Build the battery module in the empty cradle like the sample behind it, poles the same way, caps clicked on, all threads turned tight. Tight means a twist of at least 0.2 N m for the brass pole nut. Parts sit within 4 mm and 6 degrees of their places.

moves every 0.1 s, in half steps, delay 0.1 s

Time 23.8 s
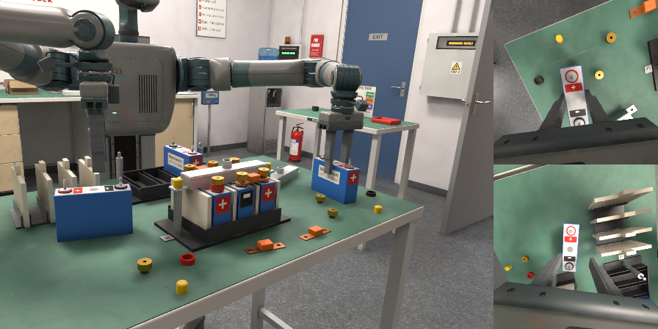C515 R425558447500600501468499595068e340489457 L569576524500600500412500452046e564507609

hold
hold
hold
L492474502499504498500
L484448503499508498500
L469408501500518500500
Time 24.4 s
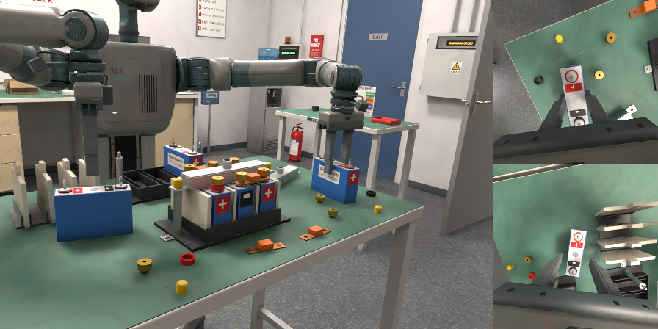C515 R423558444500600500463500593068e339489457 L569576524500600500412500452046e564507609

L454374499498528501500e495452489
L443362498498534501500e493450485
L439372500498538499500e493454483
L433394499499544498500e493462483
L425414500500550500500e493466483
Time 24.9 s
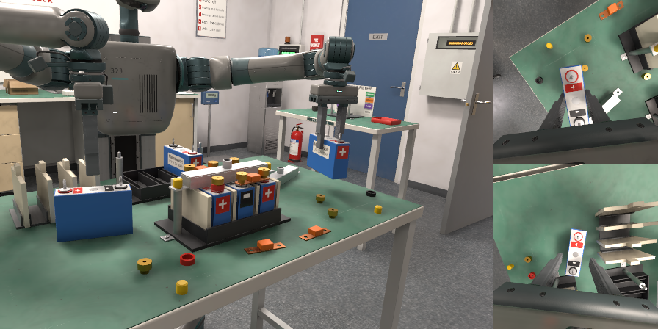C515 R423558444500600500463500593068e338489457 L561556524500600500405500470046e563500609

L408430499500560500500e493470477
L395440498500568500500e492470475
L380450499500576500500e492476467
L373460501500582500500e490476461
L368468500500586500500e490480453
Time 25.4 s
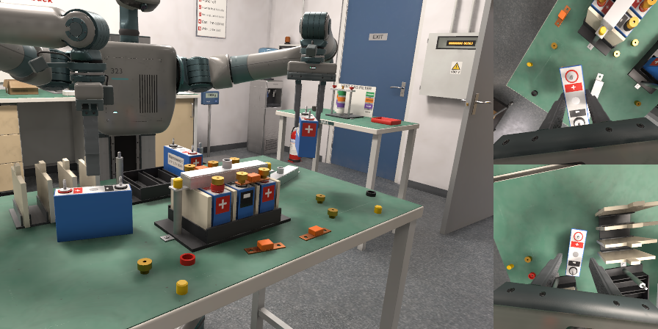C515 R424558444500600500463500593068e339489457 L542543524500600500401500513046e562494605

L366474501500588500500e488480445
L364476499500588500500e485480438
L364478499500588500500e481478431
L364478499500588500500e477476423
L364476499500588500500e473476416
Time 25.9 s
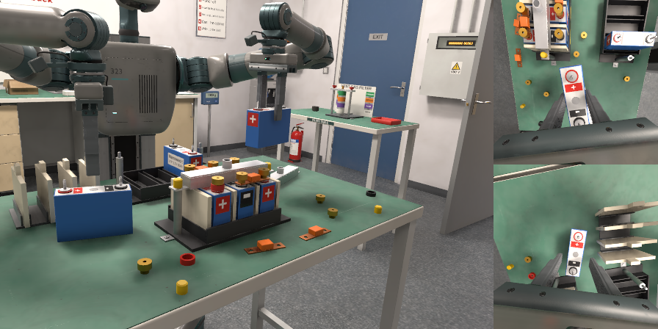C515 R424558444500600500463500593068e339489457 L515539524500600499428501569046e559489595

L364476499501588502500e469478411
L364476499501588502500e461476405
L366478499500588500500e455476401
L366478501500588500500e448476397
L366478501500588500500e440480393
